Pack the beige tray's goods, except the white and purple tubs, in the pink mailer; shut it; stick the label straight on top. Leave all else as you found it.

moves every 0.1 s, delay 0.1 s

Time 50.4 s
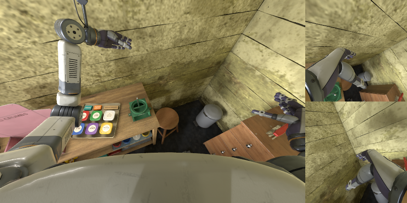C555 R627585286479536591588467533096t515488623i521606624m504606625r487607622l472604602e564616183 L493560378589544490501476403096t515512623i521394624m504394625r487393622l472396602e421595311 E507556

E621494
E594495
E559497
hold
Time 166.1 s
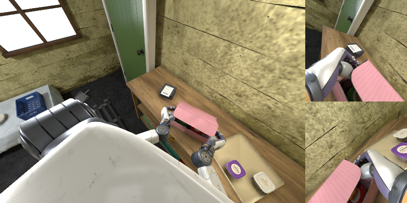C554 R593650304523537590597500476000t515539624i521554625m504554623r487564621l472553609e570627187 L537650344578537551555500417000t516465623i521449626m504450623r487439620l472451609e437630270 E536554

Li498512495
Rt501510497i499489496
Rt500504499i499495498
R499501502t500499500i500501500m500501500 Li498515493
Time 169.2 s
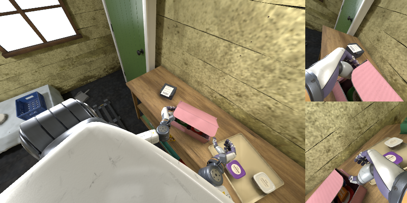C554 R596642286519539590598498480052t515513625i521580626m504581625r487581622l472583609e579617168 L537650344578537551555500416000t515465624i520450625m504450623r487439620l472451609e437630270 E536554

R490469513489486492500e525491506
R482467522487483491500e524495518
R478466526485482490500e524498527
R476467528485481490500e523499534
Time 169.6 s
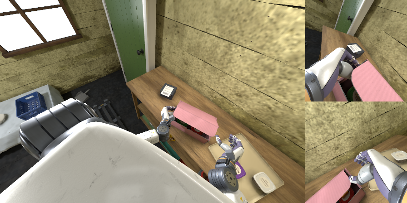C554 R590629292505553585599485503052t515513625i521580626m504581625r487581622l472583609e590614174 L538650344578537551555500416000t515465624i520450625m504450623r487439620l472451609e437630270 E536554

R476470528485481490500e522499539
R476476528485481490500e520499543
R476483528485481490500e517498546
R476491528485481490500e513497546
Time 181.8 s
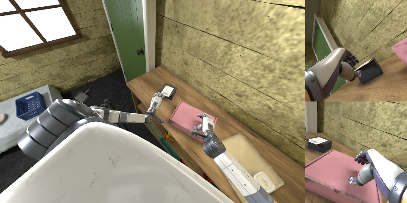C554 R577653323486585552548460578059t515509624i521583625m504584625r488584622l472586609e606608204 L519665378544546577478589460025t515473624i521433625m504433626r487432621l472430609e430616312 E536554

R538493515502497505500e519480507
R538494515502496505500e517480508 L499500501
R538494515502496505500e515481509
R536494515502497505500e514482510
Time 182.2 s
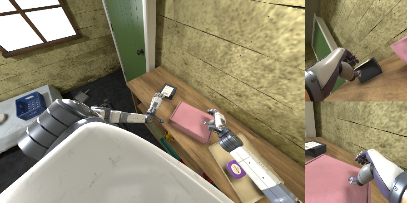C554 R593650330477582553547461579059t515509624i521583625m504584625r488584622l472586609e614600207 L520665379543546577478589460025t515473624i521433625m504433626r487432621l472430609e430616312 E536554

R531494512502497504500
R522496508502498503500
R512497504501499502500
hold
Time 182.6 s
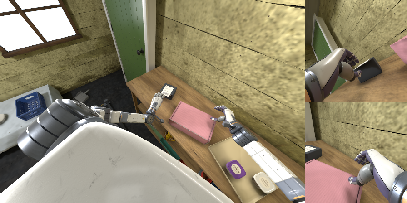C554 R604647334471579555546462580059t515509624i521583625m504584625r488584622l472586609e617594210 L520664379543546577478589459025t515473624i521433625m504433626r487432621l472430609e429616312 E536554

hold
hold
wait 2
R499501501
hold
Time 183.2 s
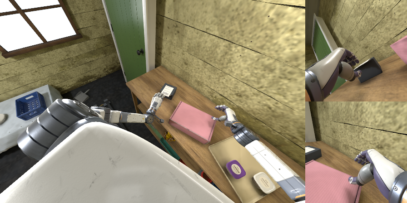C554 R605647334470579554546462580059t515509624i521583625m504584625r488584622l472586609e617594211 L520664379543546577478589459025t515473624i521433625m504433626r487432621l472430609e429616312 E536554

hold
hold
L502500503
L504500507
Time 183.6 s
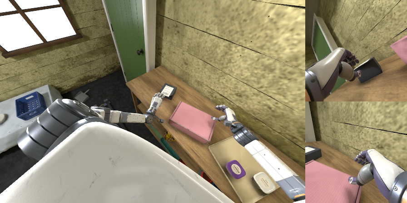C554 R604647334471579554546462580059t515509624i521583625m504584625r488584622l472586609e617595211 L520665379543546577478589459025t515473624i521433625m504433626r487432621l472430609e430616312 E536554

L507500512
L508500515
L509499516
L509500515
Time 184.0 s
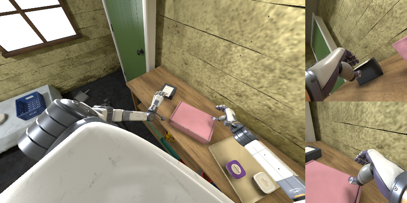C554 R604647334471579554546462580059t515509624i521583625m504584625r488584622l472586609e617595211 L523664385543546577478589460025t515473624i521433625m504433626r487432621l472430609e434616314 E536554

L507500512
L505500509
hold
hold
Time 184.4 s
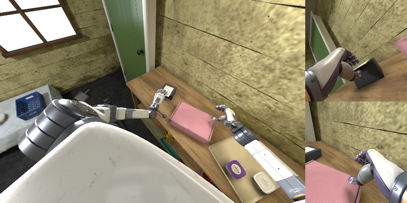C554 R604647334471579554546462580059t515509624i521583625m504584625r488584622l472586609e617595211 L525664389544546577478589460025t515473624i521433625m504433626r487432621l472430609e438616316 E536554

hold
Lt500495500i500505500m500505500r500505500l501505500
hold
Li500506500m500506500r500505500l500505500
Lt500496500i500506500m500506500r500505500l500504500
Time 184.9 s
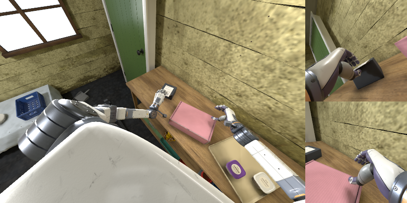C554 R604647334471579554546462580059t515509624i521583625m504584625r488584622l472586609e617595211 L525664389543546577478589459016t515469624i521438626m504438626r487437621l473435609e438616316 E536554

Lt500496500i500506500m500506500r500505500l500504500
Lt500496500i500506500m500506500r500505500l500504500
Lt500496500i500506500m500506500r500505500l500504500
Lt500496500i500506499m500506499r500505500l500504500
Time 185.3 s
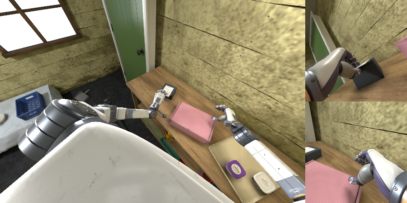C554 R604647334471579554546462580059t515509624i521583625m504584625r488584622l472586609e617595211 L525664389543546577478589459004t515464624i521445626m504446626r487443622l472440609e438616316 E536554

Lt500496500i500504499r500505500l500504500
Lt500499499m500501499r500508500l500508500
Lt501494498i500503499m500502499l500509500
Lt501490496i499505498m500503498
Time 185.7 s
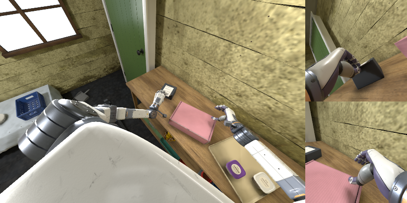C554 R604647334471579554546462580059t515509624i521583625m504584625r488584622l472586609e617595211 L525664389543546577478589460001t515464624i521448625m504448626r487450622l472446609e438616316 E536554

Lt501489496i499506498l501503500
L498499498m500503499r501503499
L497497495t501490497r501504498
L494492490
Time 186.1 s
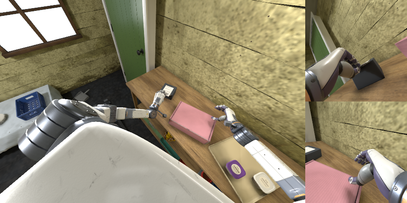C554 R604648334470579554546462580059t515509624i521583625m504584625r488584622l472586609e617594211 L525664388543546577477589460000t515462624i521449625m504448625r487450623l473451609e436615315 E536554

L490485484i500506498m501504498
L489475483
R499499499 L492467487502501499500
L498462489503501498500
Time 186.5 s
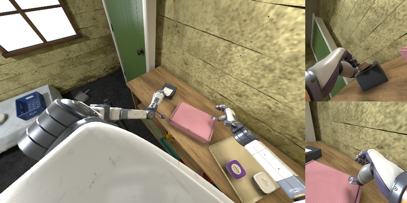C554 R605647335471578555546462580059t515509624i521583625m504584625r488584622l472586609e617595211 L522654383544545578478589460000t515460623i521449625m505449625r488454621l473451609e427613315 E536554

L503463488503500498500e485490502
L512470480503500498500e495497499
L522479470e506507494
L532489461e517516488
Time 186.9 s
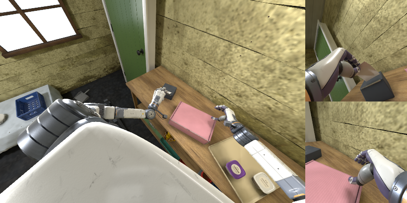C554 R604648334471579554546462580059t515509624i521583625m504584625r488584622l472586609e617595211 L524642376545542579479591464000t515460623i521449625m505449625r488454621l473451609e423611315 E536554

L539496457501500500500e525521485
L541500455e530522482
L542501454e533521480
L541500455e535519479
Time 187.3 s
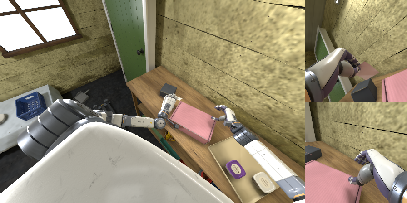C554 R604648334471579554546462580059t515509624i521583625m504584625r488584622l472586609e617595211 L540640358545541579479591464000t515460623i521449625m505449625r488454621l473451609e432618309 E536554

L542500454e537518478
L542500454e538516477
L540501456e538512476
L536504462499500500500e535509478
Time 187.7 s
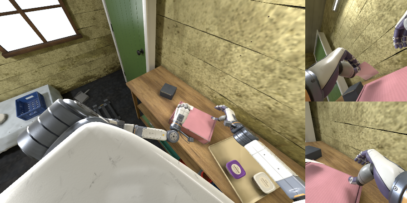C554 R604647335471579554546462580059t515509624i521583625m504584625r488584622l472586609e617595211 L558640338545541579480591464000t515460623i521449625m505449625r488454621l473451609e448626299 E536554

L529510470498500501500
L519517480497501502500
L509521490495500503500
L501523493493500504500
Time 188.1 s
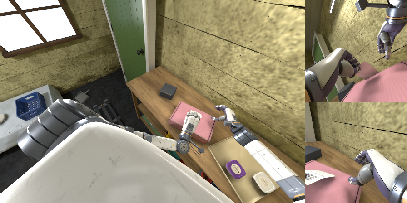C554 R604647335471579554546462580059t515509624i521583625m504584625r488584622l472586609e617595211 L569647326544545578477589461000t515460623i521449625m505449625r488454621l473451609e461629290 E536554

L496522493491500504500
L494519492491500504500
L495515492492500504500
L497510494494501504500
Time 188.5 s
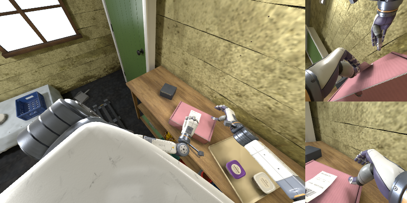C554 R604647335471579554546462580059t515509624i521583625m504584625r488584622l472586609e617595211 L567655323540557571472582450000t515460623i521449625m505449625r488454621l473451609e460630286 E536554

L498506497496501503500
Lt500493498i499507497m500502499
hold
hold
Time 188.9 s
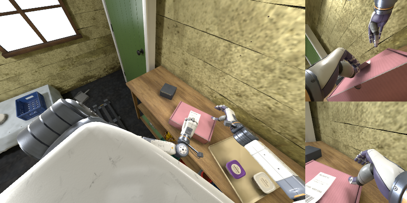C554 R604647335471579554546462580059t515509624i521583625m504584625r488584622l472586609e617595211 L567657322540561569470580448000t515461624i521449625m505449625r488454621l473451609e458630286 E536554

hold
R492502504 L498500502500502500500
R483503509 L496500503500504500500
R473505515 L494501503500506500500
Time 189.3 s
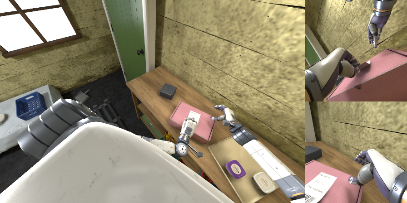C554 R601648336470579554546462580059t515509624i521583625m504584625r488584622l472586609e615596213 L566657323541561568468580449000t516461624i521449625m505449625r488454621l473451609e456630287 E536554

R468505519 L495501503500506500500
R466507519
R468508518 L499500501
R474511514
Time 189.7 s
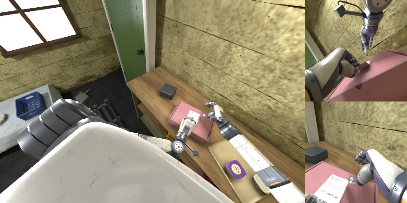C554 R587651344470579554546462580059t515509624i521583625m504584625r488584622l472586609e608604220 L565657323545561566465580450000t516461624i521449625m505450625r488454621l473451609e454629289 E536554

R483514509
R491515506e489508507
R495514503
R498510501 Lt499492497m500501500r500501499
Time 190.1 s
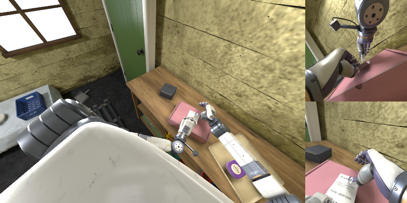C554 R583657347471579554546462580059t515509624i521583625m504584625r488584622l472586609e603608223 L565657323545561566465580450000t516461624i521449625m505450625r488454621l473451609e454629290 E536554

R499507500 Lr500500501
R500505500
hold
hold
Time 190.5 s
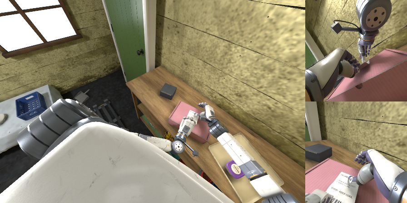C554 R582658347470578554546462580057t516512624i521583625m504584625r488584622l472586609e602608224 L565657323545560566466580450000t515461624i521449625m505449625r488454622l473451609e454629290 E536554

Rt498497501
hold
Rt497497500
Rt497496500
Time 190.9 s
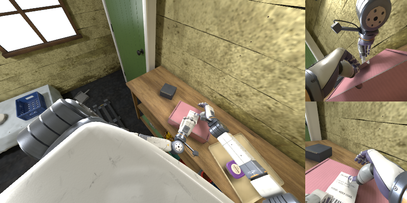C554 R582658347470579554546462580057t517512625i521583625m504584625r488584622l472586609e602608224 L565657323545560566466580450000t515461624i521449625m505449625r488454622l473451609e454629290 E536554

Rt496496500 L501501501
hold
Rt496495500
hold
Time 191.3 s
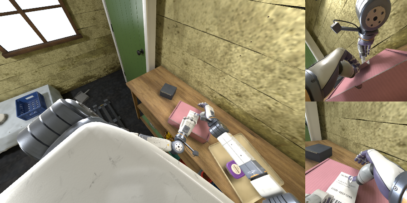C554 R582658347470579554546462580057t516511625i521583625m504584625r488584622l472586609e603608224 L565657323545560566466580450000t515461624i521449625m505449625r488454622l473451609e454629290 E536554

Rt496495499
Lt500496499i500503499
Rt496494499 L501500500t501500500i500501500m500501500
Lt500502500i500498500m500498500r500498500l500498500
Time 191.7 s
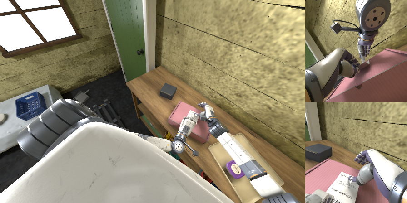C554 R582658347470579554546462580058t516511624i521583625m504584625r488584622l472586609e602608224 L565657323545560566466580450000t515461624i522449625m505449625r488454622l473451609e454629290 E536554

Rt495494500 Lt500504500i500496500m500495500r500495500l500495500
L500500501t500511500i500487500m500486500r499483501l500489500
Lt500514500i500486501m500489500r500486500l499485501
Lt500513500i500490500m500491500l500490500
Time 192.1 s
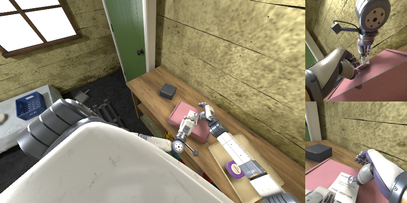C554 R582658347470578554546462580058t515510624i521583625m504584625r488584622l472586609e602608224 L565657323545560566465580450018t515471624i521438626m504438625r487441622l472441609e454629290 E536554

Lt500509500r500494499l501493500
Lt500506500l500495499
hold
Lt500502500
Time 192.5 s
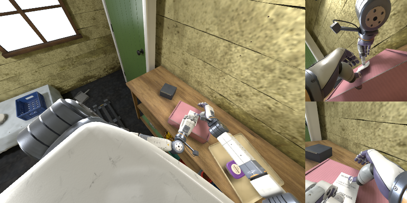C554 R582658347470578554546462580059t515510624i521583625m504584625r488584622l472586609e602608224 L565657324545560566466580450029t515478624i522435625m504434625r487435621l473433609e454629290 E536554

L500499499t499500500
L500499499500501500500t500499500
Rt495494500 L500499500500502500500t500493501
L500499501499508500500
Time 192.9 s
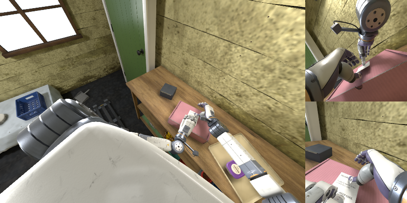C554 R582658347470578554546462580058t515510624i521583625m504584625r488584622l472586609e602608224 L565657323545560566465580451029t515478624i522434625m504434625r487435621l472432609e454629290 E536554

L500499501499516500500
L499500503500521499500
L499500503500524499500
L497500501500524500500
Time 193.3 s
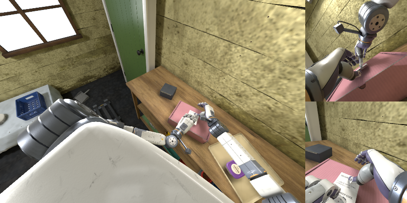C554 R582658347470578554546462580058t515510625i521583625m504584625r488584622l472586609e602608224 L566656323562560550453580462023t515472625i522434625m504434625r487435621l472432609e445625302 E536554

L494499498500519500500e482482531
L489497494500512500500
Rt495493499 L483496490
L477492494499499500500
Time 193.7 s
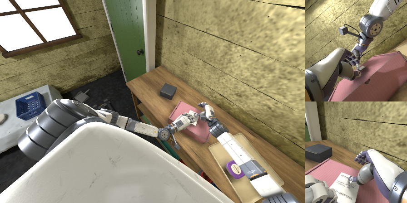C554 R582658347470578554546462580058t515510625i521583625m504584625r488584622l472586609e602608224 L561655320571560537447580472023t515472625i522434625m504434625r487435621l472432609e437619310 E536554

L472486504499492500500
L468480516500486500500
L465477524500482500500
L464475528500480500500
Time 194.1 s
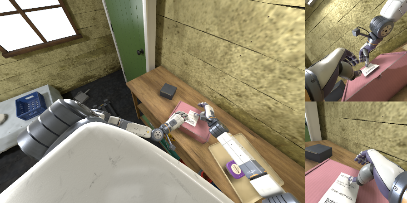C554 R582658347470578554546462580059t515510624i521583625m504584625r488584622l472586609e602608224 L547647325563561548452580463023t515472625i522434625m504434625r487435621l472432609e426617308 E536554

L464475529501479500500e482494496
L468478526501481500500
L475482521500485500500
L484488514500490500500
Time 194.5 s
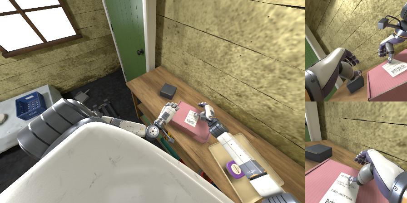C554 R582658347470578554546462580059t515510624i521583625m504584625r488584622l472586609e602608224 L534638336550560562463580453023t515472625i522434625m504434625r487435621l472432609e420615306 E536554

L494495507
hold
hold
hold
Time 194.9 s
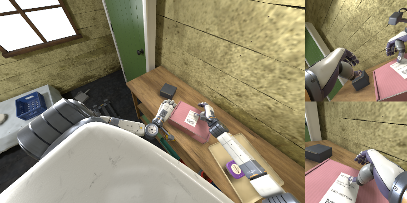C554 R582658347470578554546462580059t515510624i521583625m504584625r488584622l472586609e602608224 L531636338546560565466580450023t515472625i522434625m504434625r487435621l472432609e418614306 E536554

R500498498
R498492496t495493500
R492492490 L500500500
R486496483t502502501
